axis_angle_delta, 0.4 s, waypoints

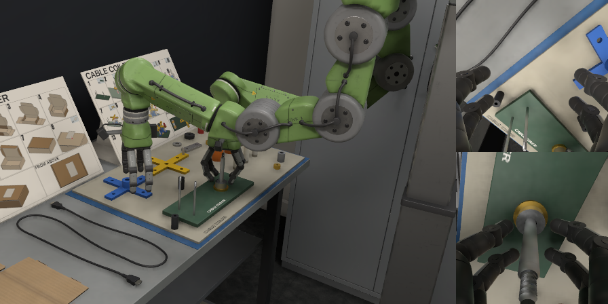R 422 -3 52, 0 0 -100, 98 21 0, 39, tips 19 -27 147, 18 27 147, -18 22 146, -18 -23 146. L 548 242 121, -1 0 -100, 67 -75 -1, 91, tips 18 54 147, 18 -53 147, -18 -53 147, -18 53 147. Base. Camera -95 1259 737, 34 -85 -41, -91 -40 7

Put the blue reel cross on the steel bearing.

right position: 3.4 -8.7 3.9; rotation: 0.02 -0.01 -1.00 10.3; gripper: 4.1; thumb: 0.0 -0.1 0.0; index: 0.0 0.1 0.0; middle: 0.0 0.5 0.1; ring: 0.0 -0.4 0.1
left position: 8.2 -8.5 -3.6; rotation: -0.11 -0.25 -0.96 3.6; gripper: 8.8; thumb: 0.0 -0.2 0.0; index: 0.0 0.1 0.0; middle: 0.0 0.1 0.0; ring: 0.0 -0.1 0.0
base: 0.0 0.0 0.0
